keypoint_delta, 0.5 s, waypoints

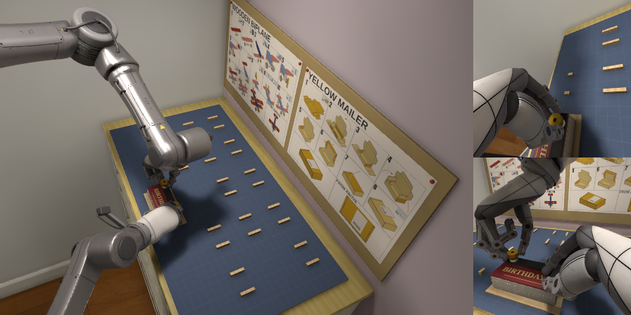R -141 805 590, -10 76 64, 87 -25 43, 3, tips 17 41 134, 25 60 136, 7 60 135, -11 43 72. L -153 794 693, 1 100 0, 88 -1 -47, 16, tips 16 -33 134, 26 -65 136, 7 -66 135, -12 -46 61. Base. Camera 868, 5 70 71, 100 -7 0

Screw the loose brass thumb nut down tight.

R501505501495501496502499500t500498500i500500500m499502501r500500500 L501501499483500506511500496t500494499i499503499m500502499r500500500 B500500500
